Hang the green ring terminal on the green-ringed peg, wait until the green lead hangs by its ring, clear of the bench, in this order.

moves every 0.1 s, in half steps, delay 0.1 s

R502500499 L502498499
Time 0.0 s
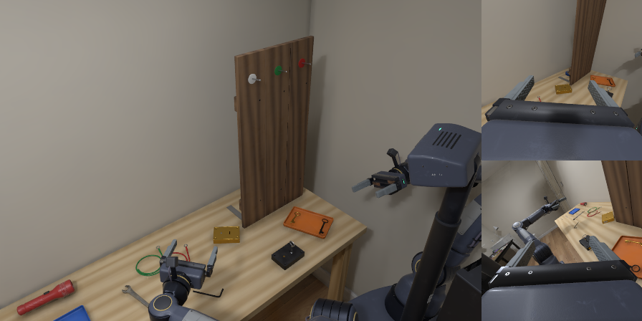C533 R600692492411509455463544582110e681655452 L464692436519507598598506481110e523687343

L495504508497498499500
L483514519493492500460
L471524533487486498460
L460534542484482496460
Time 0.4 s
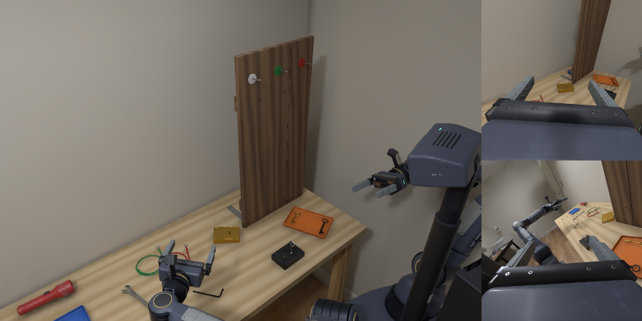C533 R600692492411509455463544582110e681655452 L461694438515510598599505484110e522686344

L452540552480478493500
L443546557478474494460
L442548560476472495460
L441548558475472494460
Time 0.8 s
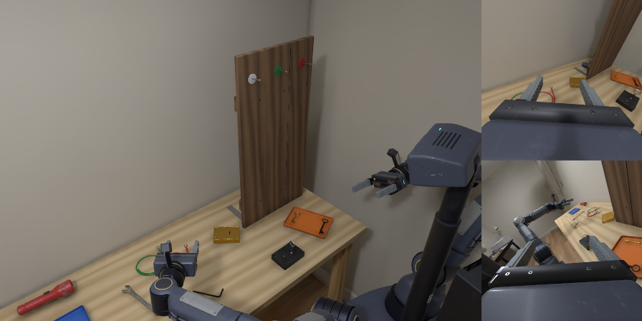C533 R600692492411509455463544582110e681655452 L452702448503522597600500497075e518680352

L441548558474472495462
L441550558475472494500
L444552559476472495500
L443554557476472495500
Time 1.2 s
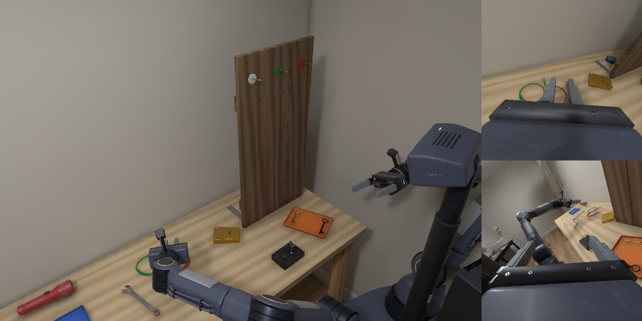C533 R600692492411509455463544582110e681655452 L438714462484541590598497519022e512675365

L444558559474472495500
L446562558475472494500
L454562553479474496500e463512566
L462560546482478497500e463520555
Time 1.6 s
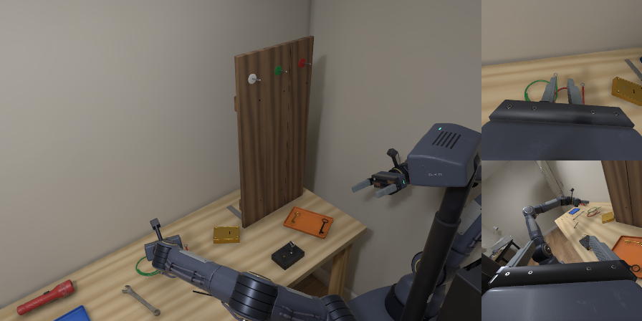C533 R599692492411509455463544582110e681655452 L427727474470557577593498537022e504675379

R502498499 L474548534486484496500e468520540
L484536524490488499500e477516528
L494524513
L499510503497498499500
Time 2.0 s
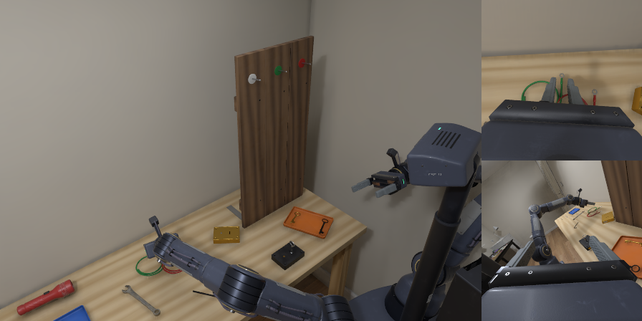C533 R599692492411509455463544582110e681655452 L421737481464564568588500547022e497679388

hold
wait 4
L502496499
L503494498
hold
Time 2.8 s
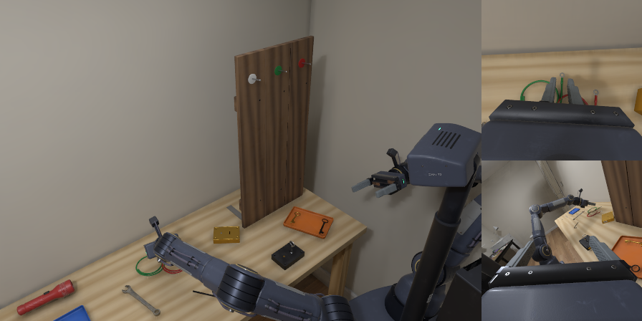C533 R599692492411509455463544582110e681655452 L421737481464564567588500547022e497680389

hold
hold
L499516510e488514503
L495532519501498502500e476526507
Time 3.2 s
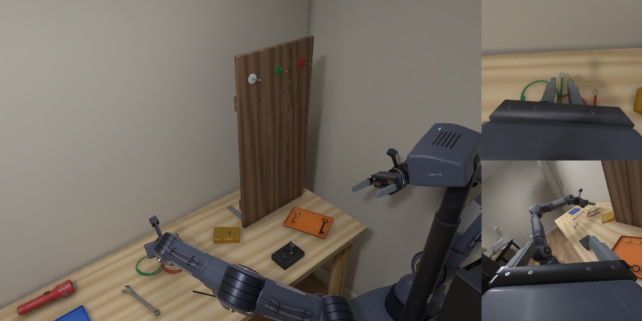C533 R599692492411509455463544582110e681655452 L421737481464564567588500547022e497679389

L492542526e470534508
L491542524e471536510
L492536518e477530512
L495524512
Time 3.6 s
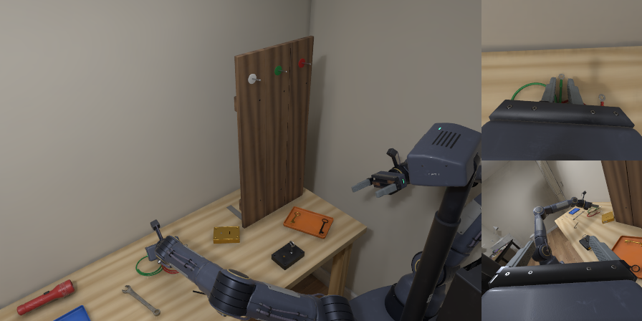C533 R599692492411509455463544582110e681655452 L419746487463564567588500548022e492686391

L499510505
L501502502
L500500500500500500478
hold
hold
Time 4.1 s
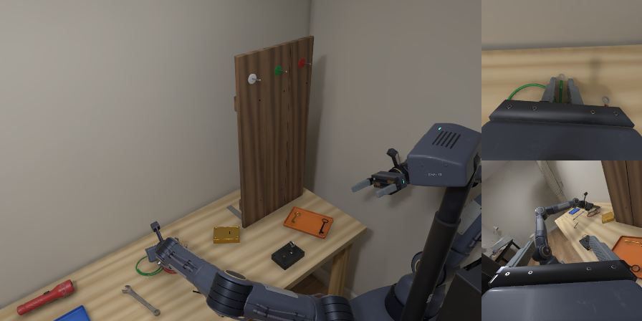C533 R599692492411509455463544582110e681655452 L419748488463564567588500548022e490688392

hold
hold
hold
hold
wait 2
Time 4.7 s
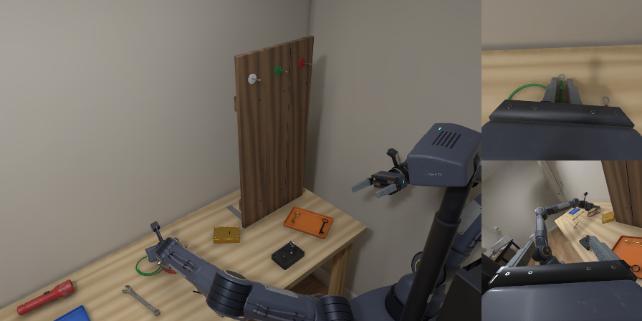C533 R599692492411509455463544582110e681655452 L419749488463564567588500548019e490688392

hold
hold
hold
hold
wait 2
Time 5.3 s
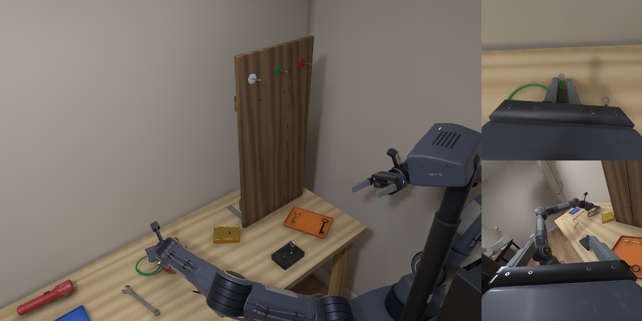C533 R599692492411509455463544582110e681655452 L419749488463564567588500548015e490688392

hold
hold
hold
hold
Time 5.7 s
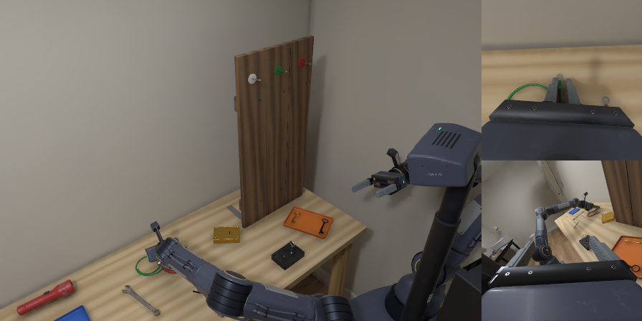C533 R599692492411509455463544582110e681655452 L419749488463564567588500548015e490688392

hold
hold
hold
hold
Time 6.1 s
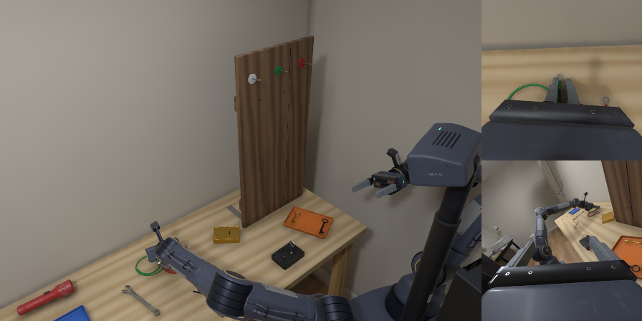C533 R599692492411509455463544582110e681655452 L419749488463564567588500548013e490688392

hold
hold
hold
hold
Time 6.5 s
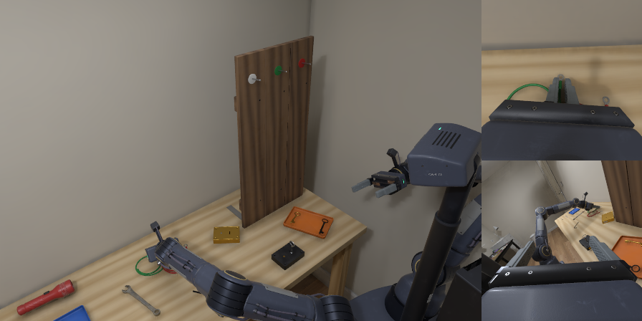C533 R599692492411509455463544582110e681655452 L419749488463564567588500548012e490688392

hold
hold
hold
hold
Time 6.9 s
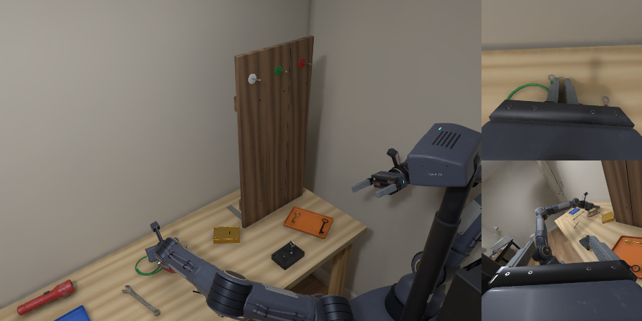C533 R599692492411509455463544582110e680655453 L419749488463564567588500548010e490689392

R502498499 L500498500500500500505
R502500499
hold
hold
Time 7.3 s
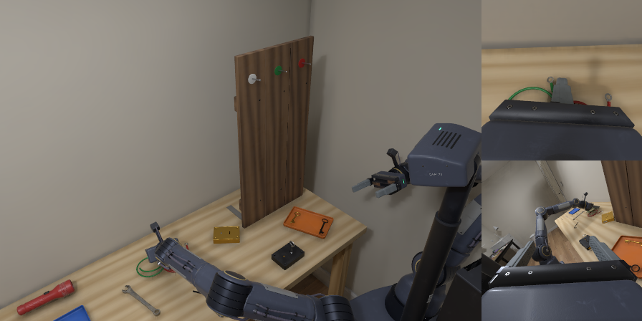C533 R600692492411509455463544582110e681655453 L419749488464564567588500548000e490689392

hold
L502482492501496502500
L505468485501490502522
L509458481499484503500
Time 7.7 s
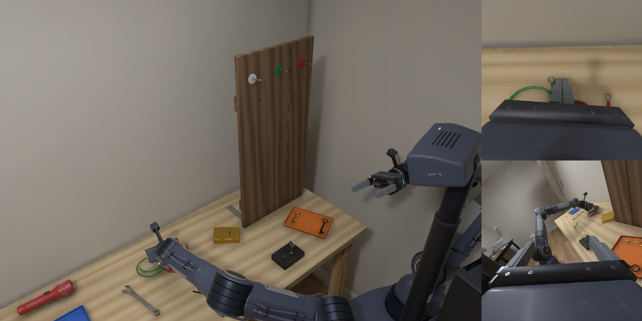C533 R599692492411509455463544582110e680655453 L419748487462564567587500550007e490688392

L512462477498480501500
L511470475500476500500e539452507
L509478476500476500500
L507484480500482500500
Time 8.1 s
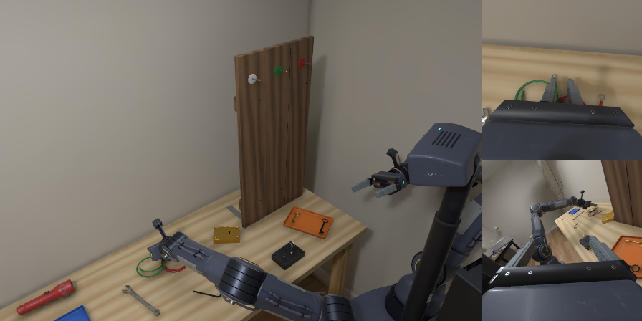C533 R599692492411509455463544582110e680655453 L420741482452564560578500562022e498678393

L505488488
hold
L501498497
hold
hold
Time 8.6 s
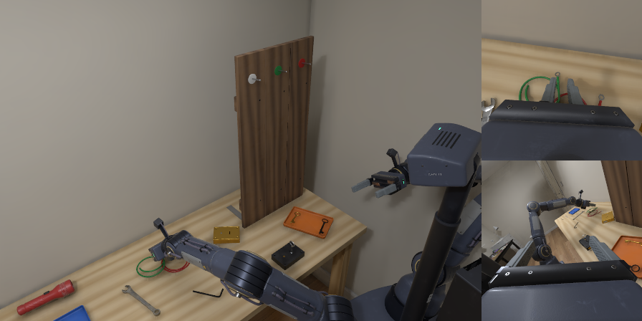C533 R599692492411509455463544582110e680655453 L421740480449564557575500567022e502674394

L490512503498504497495
L479526508495508496500
L477532509495508496500
L483526510496506498500e467538499
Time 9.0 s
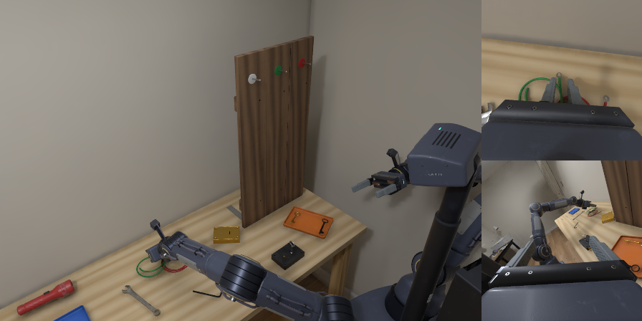C533 R599692492411509455463544582110e680655453 L418744481452567557577500564022e498677394

L489520509499502498500e476532498
L492516507e484522500
L499508505
hold
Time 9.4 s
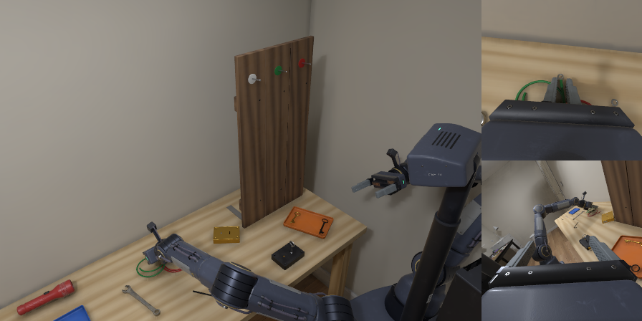C533 R599692492411509455463544582110e681655452 L415748483454568558578499563017e493684394

hold
L502498499500500500483
hold
hold
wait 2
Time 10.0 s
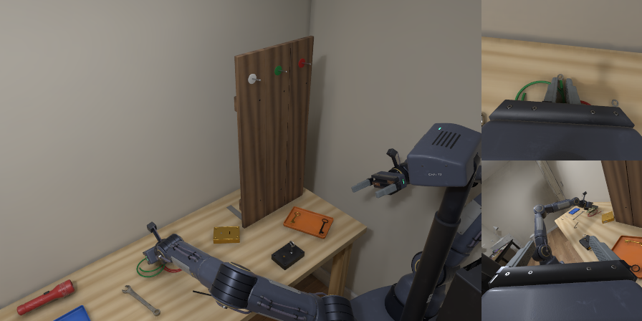C533 R599692492411509455463544582110e680655453 L415748483454568558578500563016e493684394

hold
hold
hold
L499478494501500502500
L495456491502500503500
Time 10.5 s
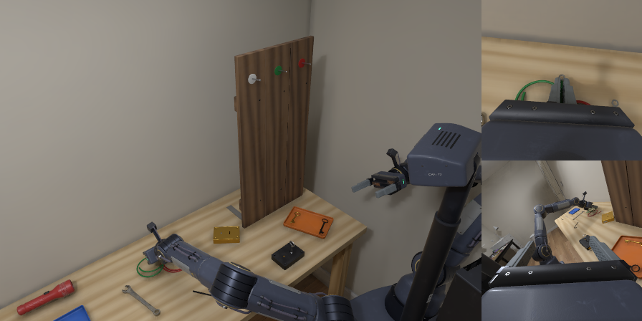C533 R599692492411509455463544582110e680655453 L415748483454568558578500563005e493684394

L493440488505500504500
L491436489505500504500
L490434487505500504500
L491432489506500506500
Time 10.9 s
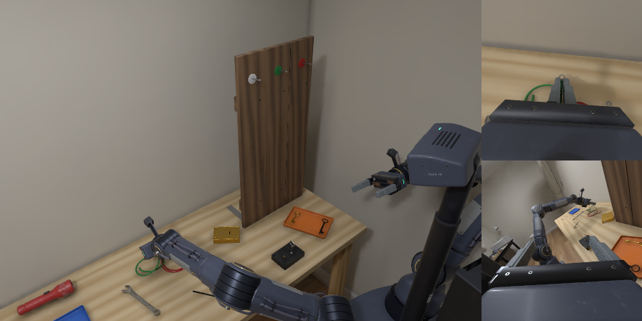C533 R599692492411509455463544582110e680655453 L414738481452565559578500563005e495681392

L493434488506498506500
L493432488506498506500
L494432490503500505500
L494432490503500505500
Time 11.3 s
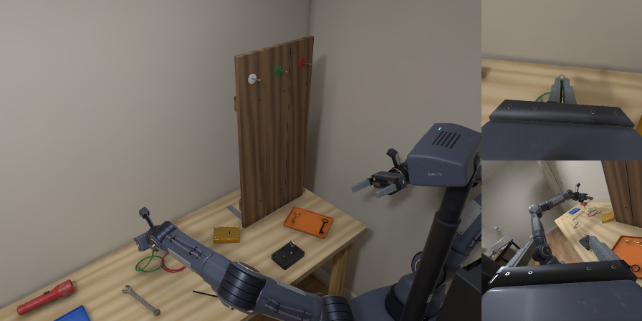C533 R599692492411509455463544582110e680655453 L412726479450561561577500563005e498678390

L497432490506500506500
L498434489506500506500
L498432489506498506500
L499430491506498506500
